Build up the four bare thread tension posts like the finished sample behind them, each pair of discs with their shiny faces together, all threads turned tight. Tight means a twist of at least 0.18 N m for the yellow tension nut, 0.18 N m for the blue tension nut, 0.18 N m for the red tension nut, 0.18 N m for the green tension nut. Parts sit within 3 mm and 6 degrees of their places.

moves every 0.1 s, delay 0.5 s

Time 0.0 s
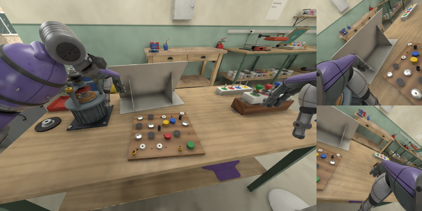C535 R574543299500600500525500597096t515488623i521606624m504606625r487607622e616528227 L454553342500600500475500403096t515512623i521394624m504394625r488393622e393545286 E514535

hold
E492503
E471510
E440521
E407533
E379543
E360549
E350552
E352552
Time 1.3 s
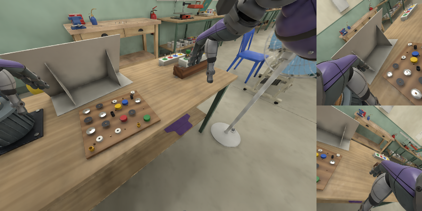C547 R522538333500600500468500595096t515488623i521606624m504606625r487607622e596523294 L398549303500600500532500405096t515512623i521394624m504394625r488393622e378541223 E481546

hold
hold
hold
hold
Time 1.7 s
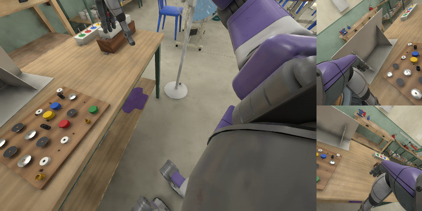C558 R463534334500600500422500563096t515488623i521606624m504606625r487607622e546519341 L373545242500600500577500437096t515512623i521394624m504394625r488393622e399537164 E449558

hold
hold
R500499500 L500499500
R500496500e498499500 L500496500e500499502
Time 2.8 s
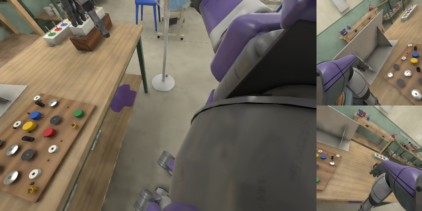C560 R451533330500600500416500554096t515488623i521606624m504606625r487607622e532520347 L373543229500600500584500446096t515512623i521394624m504394625r488393622e407538155 E442560

R500477500501500501500e499481498 L500477500500500501500e501481503
R500479500e500482498 L500479500e502482502
R500479500500500500500e500480498 L500479500e502481502
R500478500e499479498 L500478500e501479502
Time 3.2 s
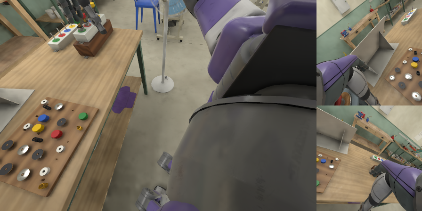C560 R449531331500600500416500554096t515488623i521606624m504606625r487607622e528523347 L371542231500600500584500446096t515512623i521394624m504394625r488393622e405540159 E442560

R500479500e499480498 L500479500e501481502
R500480500e499482498 L500480500e501483503
R500480500e500482498 L500480500e502482502
R500480500e501480498 L500480500e502480501
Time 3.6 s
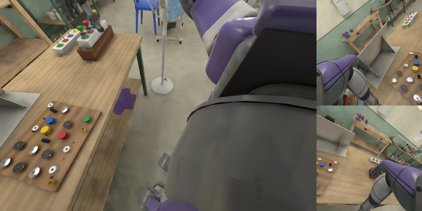C560 R448531333499600501416499554096t515488623i521606624m504606625r487607622e526524348 L369541232499600500584501446096t515512623i521394624m504394625r488393622e404541161 E442560

R500480500e501480498 L500480500e502481501
R500480500e501481498 L500481500e502482502
R500481500e501481498 L500481500e503482502
R500480500e502480497 L500479500e503480502
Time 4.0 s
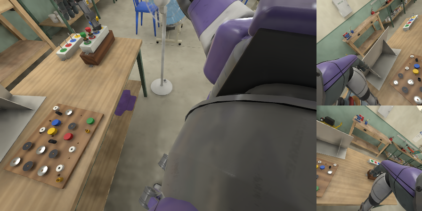C560 R446530334499600500416499554096t515488623i521606624m504606625r487607622e524524348 L368540233499600500584501446096t515512623i521394624m504394625r488393622e403541163 E442560

R500484500e503481497 L500483500e504482501
R499489500e504483497 L499489500e506485499
Re503491498 L499496501500500499500e505492500
R499500501 L500501501e502499502
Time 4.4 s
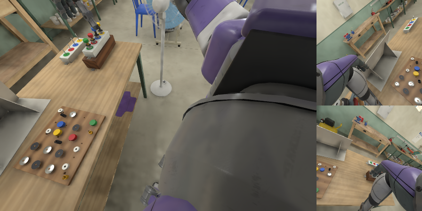C560 R444530335500600500416500554096t515488623i521606624m504606625r487607622e522524348 L366541234499600500584501446096t515512623i521394624m504394625r488393622e402542165 E442560

R500501501500500499500
hold
hold
hold
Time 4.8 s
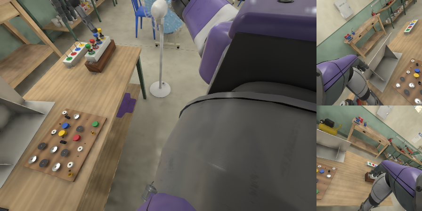C560 R441533337499600500416499554096t515488623i521606624m504606625r487607622e521526349 L363544236499600500584501446096t515512623i521394624m504394625r488393622e401544167 E442560

Rm500499500
Ri498500500m500488501r500494501
Ri496500500m500457488r500467498
Ri495500500m502442464r502439474
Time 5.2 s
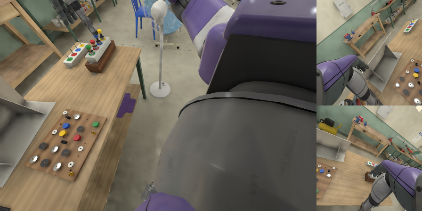C560 R441535337500600500416500554096t515488623i521606624m504606625r487607622e521526349 L363545236500600500584500446096t515512623i521394624m504394625r488393622e401544167 E442560

Rm502457455r502446453
Ri498500500m502482466r505472451
Rr501493474
Rm500498493
Rm500499496r500500495
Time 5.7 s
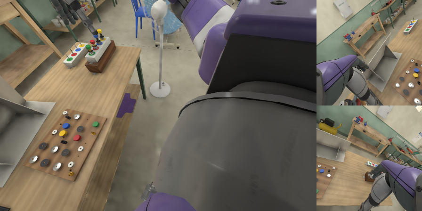C560 R441534337500600500416500554094t515488623i519606624m504588624r487595623e521526349 L363545236500600500584500446096t515512623i521394624m504394625r488393622e401544167 E442560

Rt500505501i500495501 L500498497
Rt500510502i500490502 L502497493e501495491
Rt500512501i500488501 L507494484e504490480
Rt500511499i500487495 L512490473e509488470
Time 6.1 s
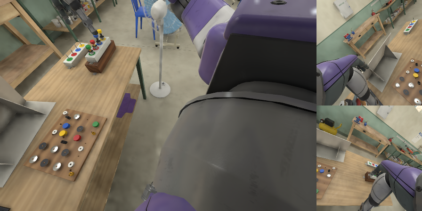C560 R441534337500600500416500554072t515488623i516605624m506544579r490540571e521526349 L363545236500600500584500446096t515512623i521394624m504394625r488393622e401544167 E442560

R500499499t500510494i500489491 L516487464e514488465
Rt500511488i500489484 L520487459e518488461
Rt501511484i501489487 L522486456e523485457
Rt501510488i501490492 L524486455
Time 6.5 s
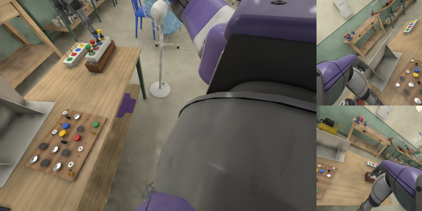C560 R441534337500600500416500554064t515493624i515600625m506543575r490540566e521526349 L363544235500600500584500446096t515512623i521394624m504394625r488393622e402543166 E442560

Rt501512493i501492498 L523488461
Rt500506497i501496498m500500499r500500499 L519491469e540462457
Rt500500499i500499500r499500500 L514493479e548440461
Rt500501500i500499500r500500501 L512494482e555430468
